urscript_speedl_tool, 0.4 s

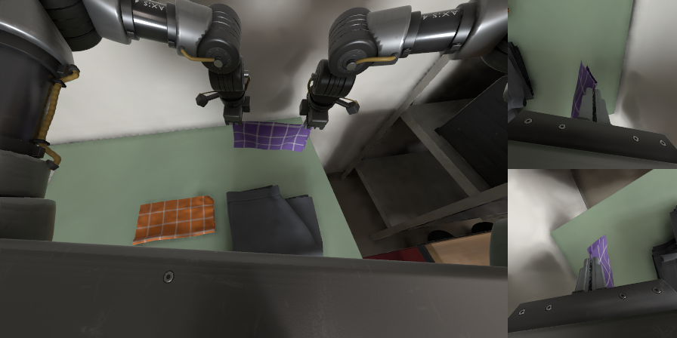R 180 425 443, 2 95 31, -7 31 -95, 2. L -53 424 459, 3 95 31, 7 -31 95, 3. Base. Head 3 58. Camera 1452, 0 85 53, 100 0 0

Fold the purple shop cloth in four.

speedl(in_tool([0.000, 0.000, 0.000, 0.00, 0.00, 0.00]), a=5) # right
rq_move(252) # right
speedl(in_tool([0.000, 0.000, 0.000, 0.00, 0.00, 0.00]), a=5) # left
rq_move(244) # left
set_base([-0.012, 0.000, 0.015])
set_head([0.00, 0.00])
